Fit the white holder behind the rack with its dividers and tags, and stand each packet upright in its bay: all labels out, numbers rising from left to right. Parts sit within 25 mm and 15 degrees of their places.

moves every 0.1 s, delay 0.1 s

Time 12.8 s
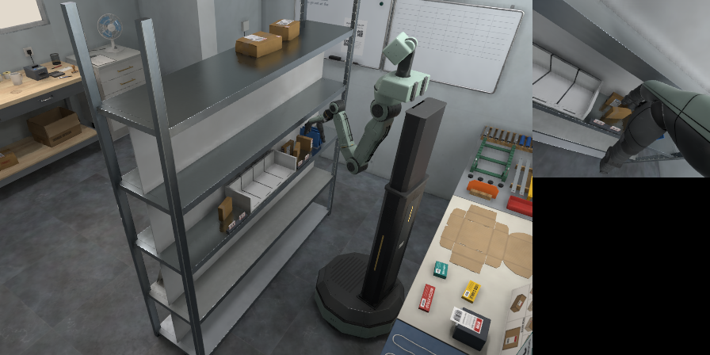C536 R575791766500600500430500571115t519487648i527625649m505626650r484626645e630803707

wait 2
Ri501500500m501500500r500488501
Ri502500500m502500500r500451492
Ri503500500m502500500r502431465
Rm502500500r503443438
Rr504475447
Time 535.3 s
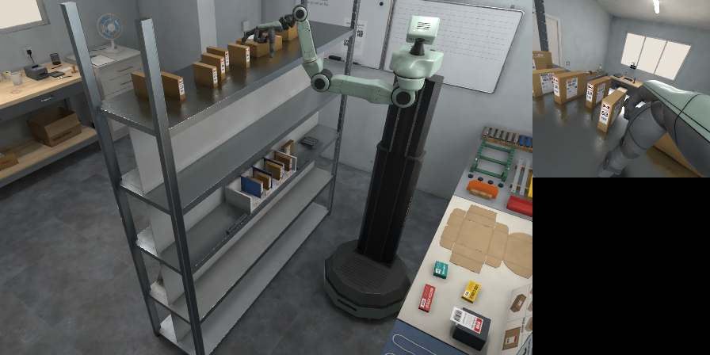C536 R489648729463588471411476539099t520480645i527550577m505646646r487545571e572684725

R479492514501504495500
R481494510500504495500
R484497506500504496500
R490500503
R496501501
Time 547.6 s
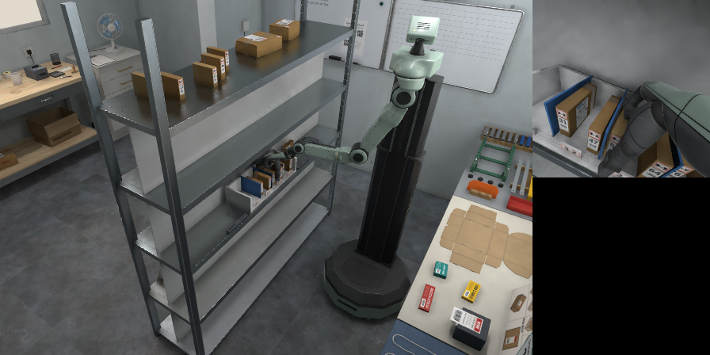C536 R505836730469592476417486554097t520481646i527550577m505645647r487545571e630781701

hold
R504492506t500500501
R508483513t500501501
R510475519
R512471522500501500500t500499500
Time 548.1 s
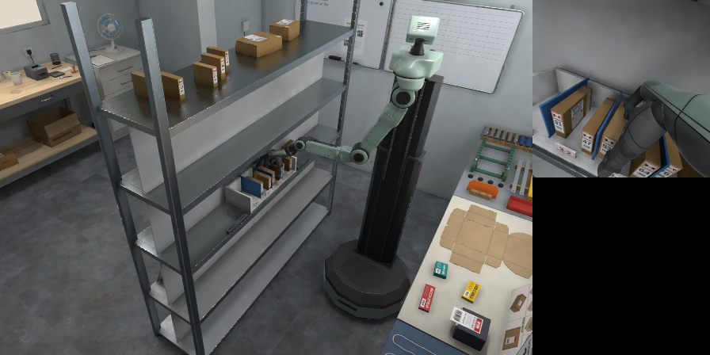C536 R507832734469592476417486554097t520481646i527550577m505645647r487545571e631782702

R514475522500505500500
R517482521499511500500
R527491526498518501500
R537499533499524502500
R543505536499526502500
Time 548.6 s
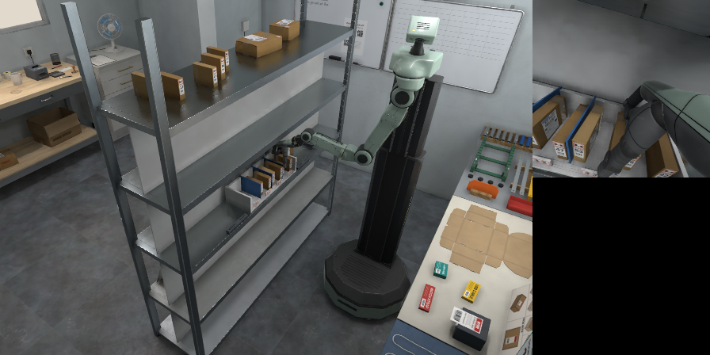C536 R518822748463591482430486570098t521480645i527550577m505645647r487545571e638784702

R543508537499526502500
R543511537500527502500
R542512537500528503500
R543512537501526503500
R543512537502524503500
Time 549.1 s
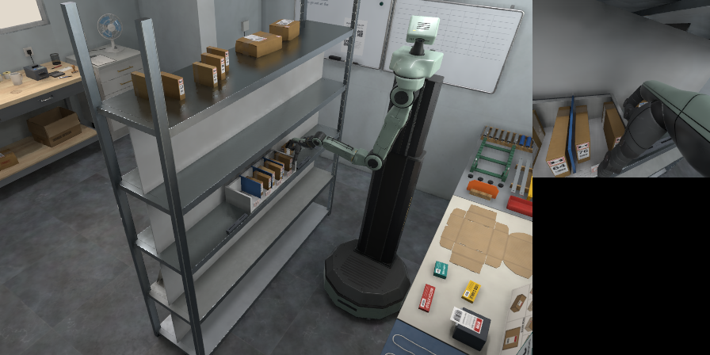C536 R541826769454589501474485595098t520480645i527550577m505645647r487545571e652788697

R539513539503523504500
R533513541503522505500
R519513543503523506500
R504512543502524506500
R489510538502523506500
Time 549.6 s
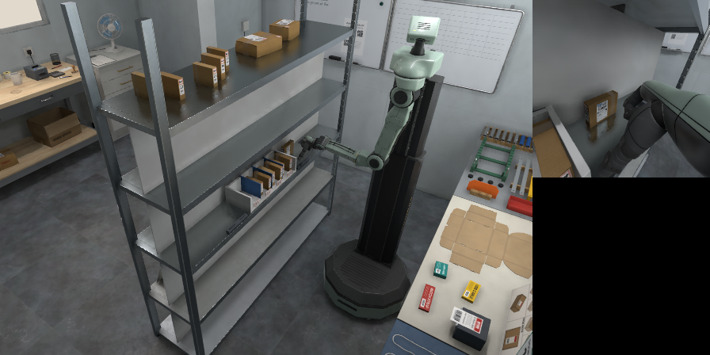C536 R558833792450583525518481597098t520480645i527550577m505645647r487545571e655788696

R480509532501521506500
R477507525501517505500
R479504517501512503500
R486502509501507501500
R494500504500503500500
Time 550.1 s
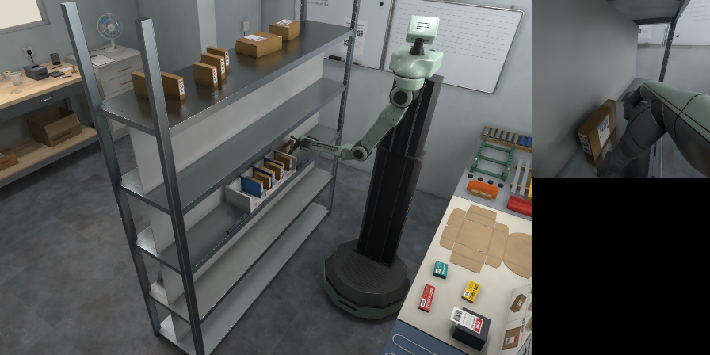C536 R548836807453578542548483586098t520480645i527550577m505645647r487545571e635782709

R499500500
hold
R501500499500500500500
R496501503
R489504509
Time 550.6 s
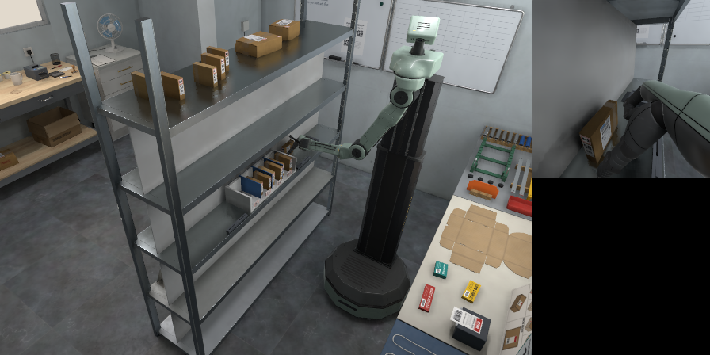C536 R547836808454578542550483585098t520480645i527550577m505645647r487545571e632780710

R484505514
R481505515
R481505513
R483503508
R488501503
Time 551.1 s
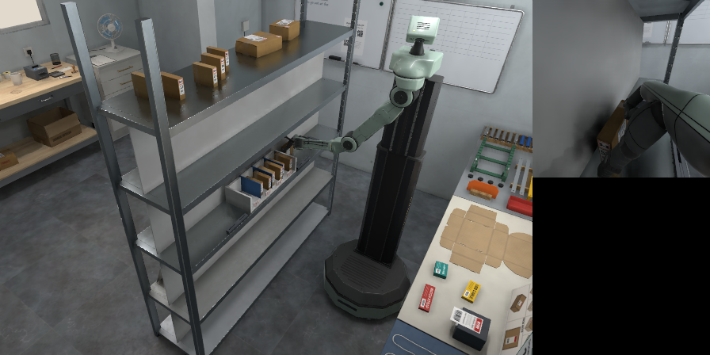C536 R538839815454578542550483585098t520480645i527550577m505645647r487545571e621773718

hold
R499500500
hold
hold
Rt496509502m500493502
Rt495518505
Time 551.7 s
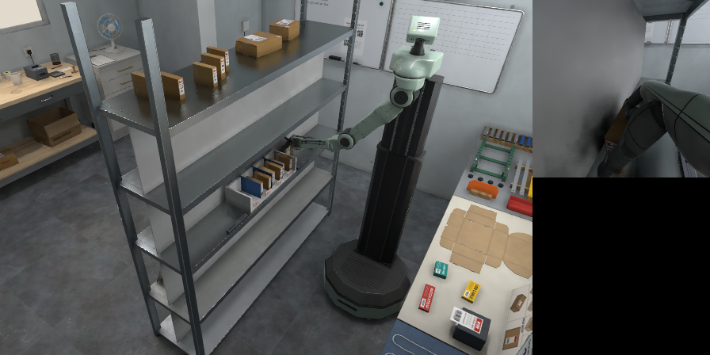C536 R536839815454578542550483585098t520480645i527550577m505645647r487545571e616769721

Rt493515503m500493502
Rt495514503m500493502
Rt495515502m500493502
Rt494514502m500493502
Rt494513501m501491503
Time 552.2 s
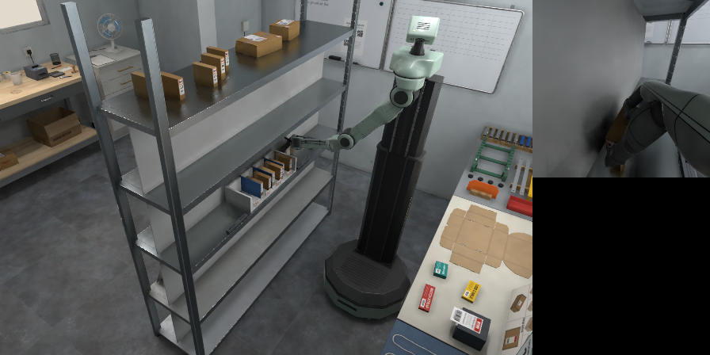C536 R536839815454578542550483585079t513497649i527550577m505639648r487545571e616769721

Rt496511501m501489503
R501501500500500500500t499510501
Rt502508501
hold
hold
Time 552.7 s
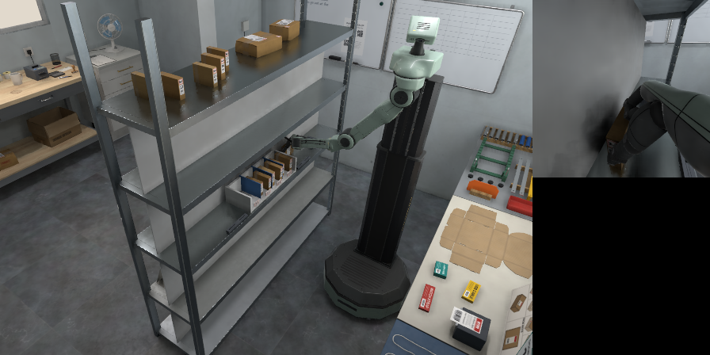C536 R536839815454578542550484585076t511500650i527550577m505640648r487545571e617770721

R502496497500497500500
R504491495500493500500
R507492494500487501500
R508496493500483501500
R508499492500482500500
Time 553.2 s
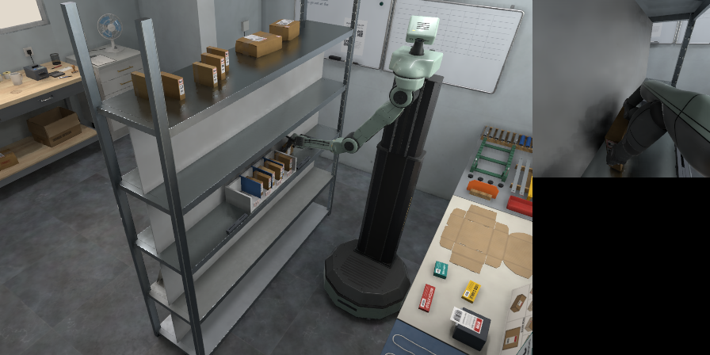C536 R537837813450579536540484590076t512500650i527550577m505639648r487545571e625775717

R506499493501483501500
R505500494501485501500
R505500494500486501500
R505499495500487501500
R506499495500489500500
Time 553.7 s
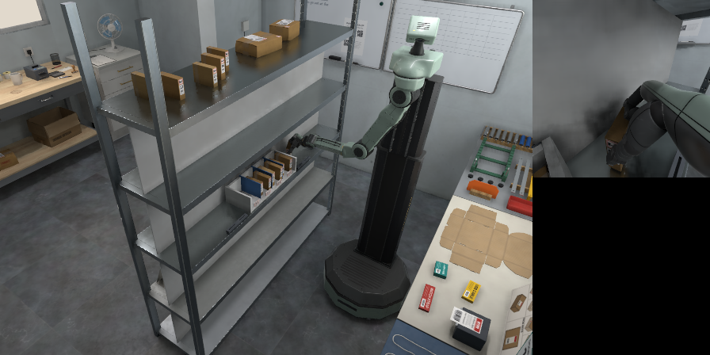C536 R540837809441578519511484598076t512500650i527550577m505639648r487545571e638782713

R505499496500490500500
R504500496500490500500
R503500496500490501500
R503499497500491501500
R504499496500491500500
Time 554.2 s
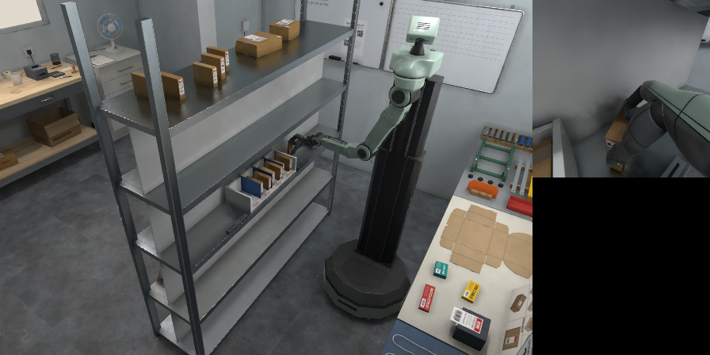C536 R542837806438578507491484598076t512500650i527550577m505639648r487545571e643783712

R504500496500491500500
R503500496500490500500
R503500496500490500500
R503501496500491500500
R503503497500493500500
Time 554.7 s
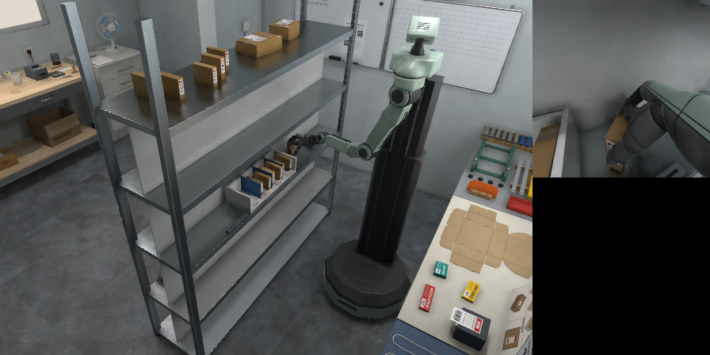C536 R544837803438578496474484595076t512499650i527550577m505639648r487545571e645784714

R502505498
R502507498500498500500
R501505498
hold
hold
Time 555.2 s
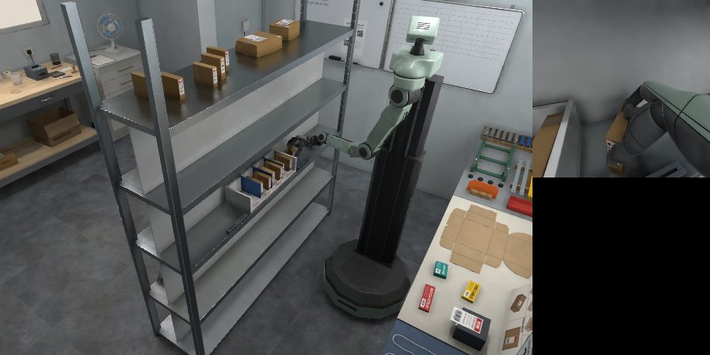C536 R545840802438578492467483593076t512499650i527550577m505639648r487545571e646783715

Rt506492499m500505498
R500501500t506488498m500507498
Rt505487497m500507497
Rt506489497m500503499
Rt503492498m500500501
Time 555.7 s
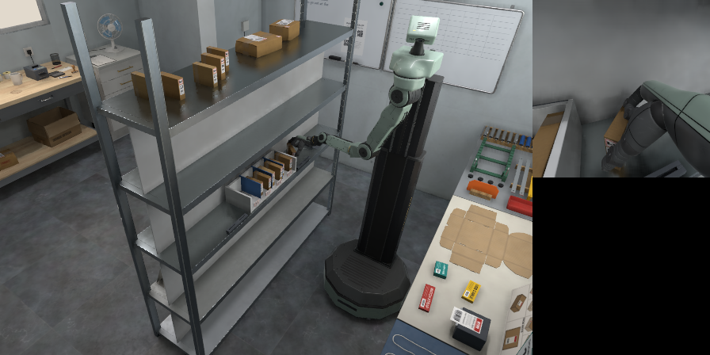C536 R545840802438578492467484593090t518489648i527550577m505645646r487545571e646783715

Rt501496499m500499501
Rt499497499
Rm500499500
hold
hold
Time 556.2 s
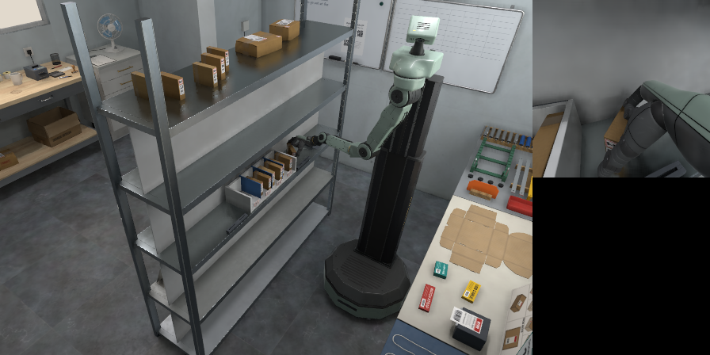C536 R545840802438578492467484593098t520480645i527550577m505645647r487545571e646783715

R500500500501501498500
R499499500502501496500
R498499500502501495500
R498500500502501494500
R498500500502501493500
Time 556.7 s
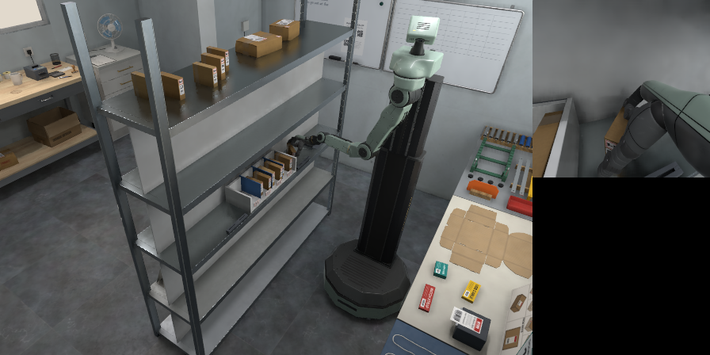C536 R544840802443582495467483593099t520480645i527550577m505645647r487545571e645783714

R498499500503501493500
R498499500503501492500
R498499500503501492500
R498499500503501492500
R498500500503501491500
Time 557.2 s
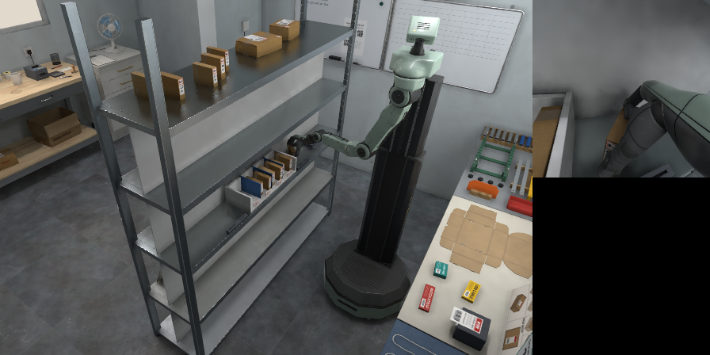C536 R544840802455589500467483593099t520480645i527550577m505645647r487545571e642783714

R498500500503502491500
R498500499504502491500
R497500499504501490500
R497500498504501489500
R498501498504502489500
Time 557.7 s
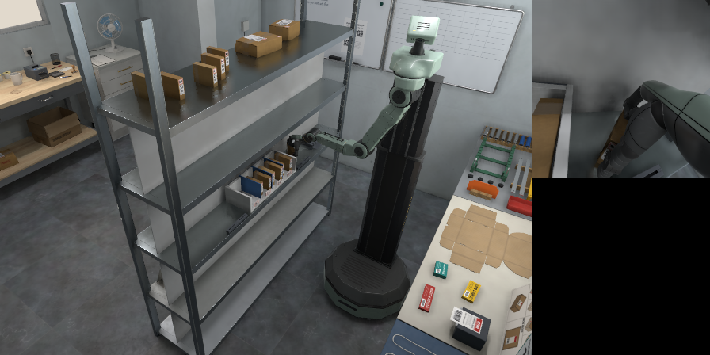C536 R543840802472596507466483593099t520480645i527550577m505645647r487545571e638781715

R498502498504502489500
R498500499504502490500
R498500498503501491500
hold
hold
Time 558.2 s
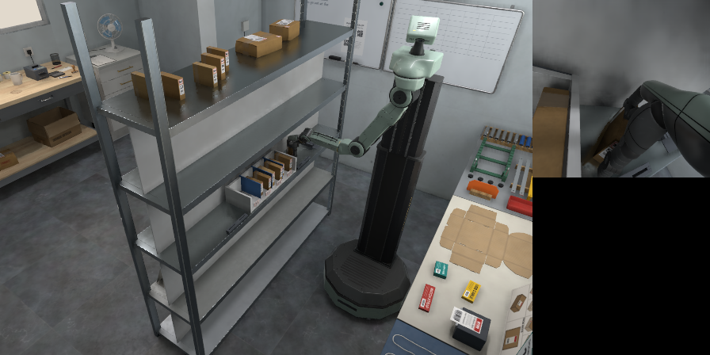C536 R543841802489598514466483592099t520480645i527550577m505645647r487545571e632779715

hold
Rt496510503m500493503
Rt495518505
Rt494516504m500493503
Rt495515503m500495501
Rt495515502m500495501
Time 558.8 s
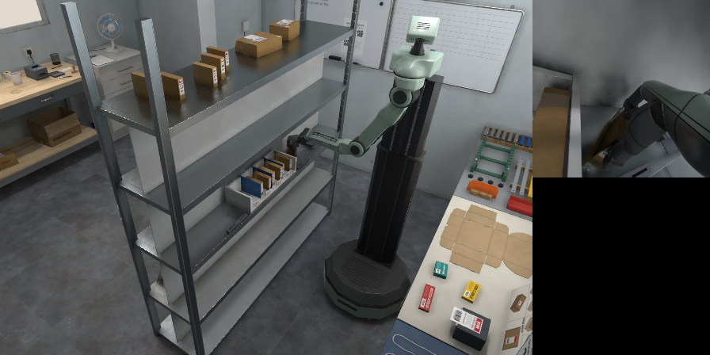C536 R543841802490598514466483592082t515494649i527550577m505639649r487545571e631779715

Rt494515502
R500500500t494515501
Rt497513501m500491503
Rt502511502m500489504
Rt507509502m500488504
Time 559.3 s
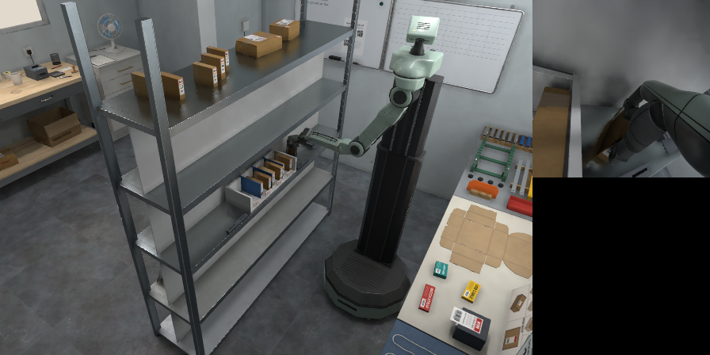C536 R543841802490598514466483592075t508502650i527550577m505643647r487545571e631779715

hold
hold
R505490497
R510480493
R517476488
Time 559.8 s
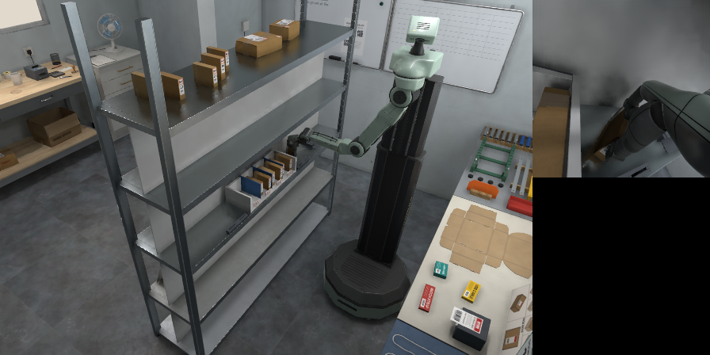C536 R544840801490598514466483592075t515502651i527550577m504643648r487545571e632779714

R524477482
R527479475500498499500
R527481468500495499500
R523486456500493499500
R518492445500492499500
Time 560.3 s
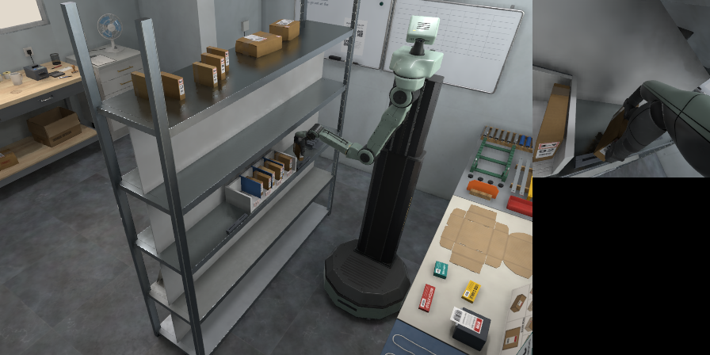C536 R556827790489598515463482591075t515502651i527550577m504642648r487545571e646786704

R513497439499492499500
R509499438499491499500
R505501438499489500500
R502501437499487500500
R498501438499484500500
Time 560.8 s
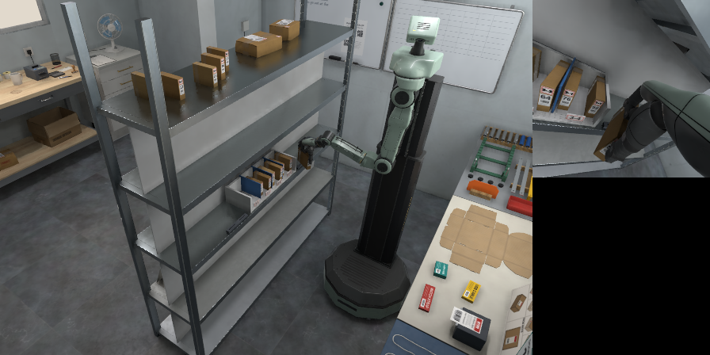C536 R563825758488598513448482583075t515502651i527550577m504642648r487545571e665790689

R493501438498482500500
R487502439498481500500
R479504443499481500500
R471506451499483500500
R465507461498486501500
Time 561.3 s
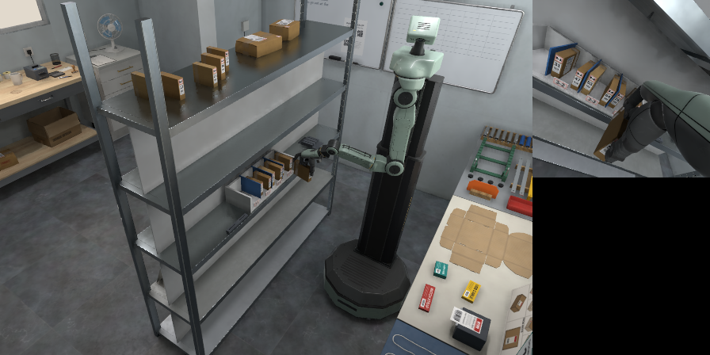C536 R558826724485598509424483563075t515502651i527550577m504642648r487545571e675789686

R468507479498490501500
R476505495499493500500
R487502500
hold
R500499500
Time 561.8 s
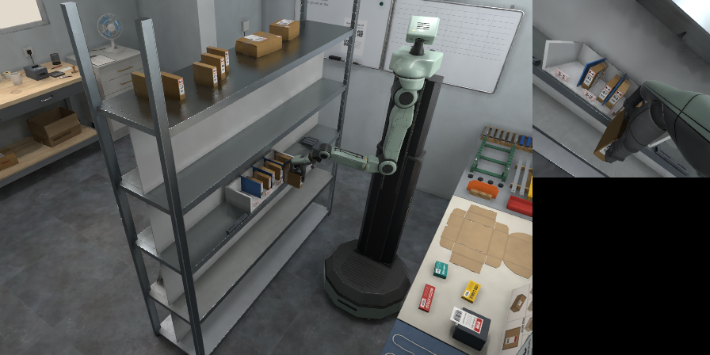C536 R544829714484599505414484549075t515502651i527550577m504642648r487545571e665790688

hold
R498500501
R491500507500499500500
R483499514501498499500
R476499518501498499500
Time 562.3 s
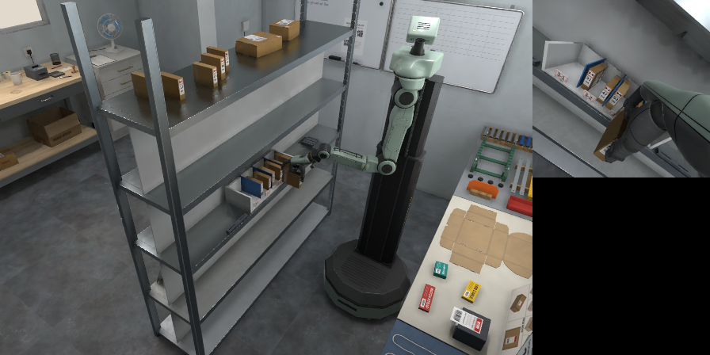C536 R542829715484599505414484549075t515502651i527550577m504642648r487545571e663789688

R472499520
R471499520
R471499520
R471499520
R470499520
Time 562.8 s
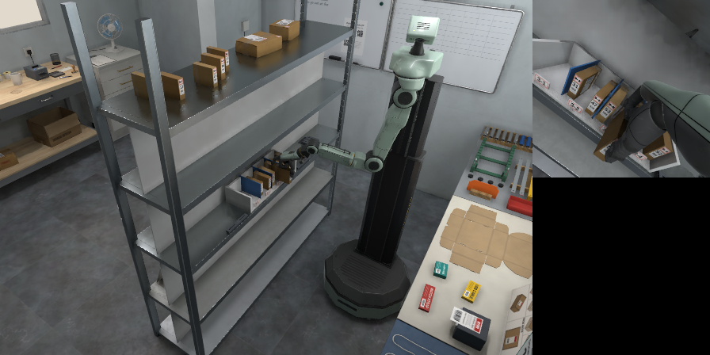C536 R527829726485599505413484547075t515502651i527550577m504642648r487545571e647787692

R470499520
R472499519
R479503514
R487508508
R495514504
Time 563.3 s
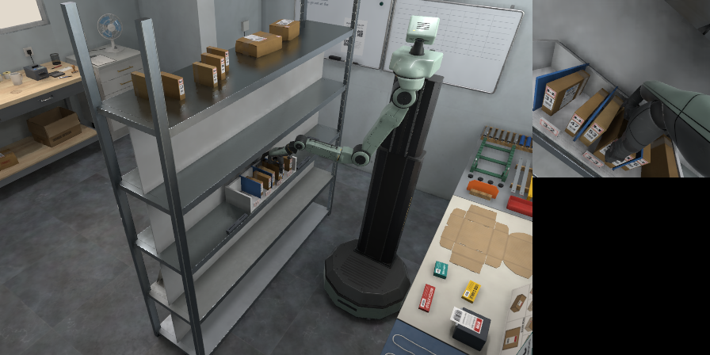C536 R512830736485599505413485547075t515502651i527550577m504642648r487545571e631782699

R499518501
R501517500
R500512499
R500506499
hold
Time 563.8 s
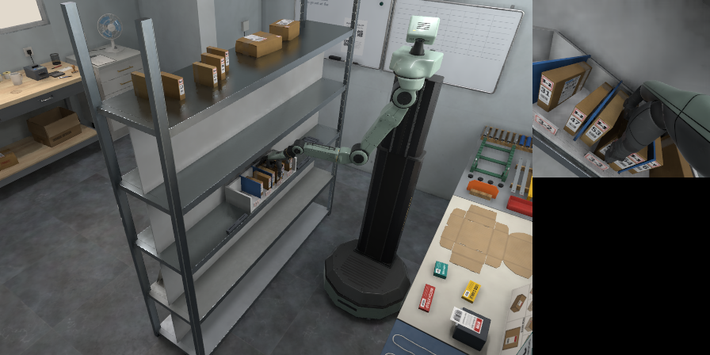C536 R510838738485599505413484547075t515502651i527550577m504642648r487545571e629781699

hold
Rt506491498m500507497
hold
Rt506494499m500507497
Rt504498500
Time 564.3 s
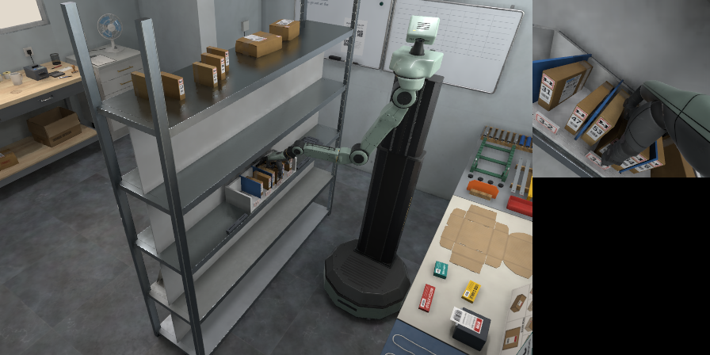C536 R510839737485599505413484547085t521495649i527550577m504648645r487545571e629782699

Rt500497500m501501501
Rt499496499m502500501
Rt498493498m502499501
Rt498494498
Rt499495499m500499500
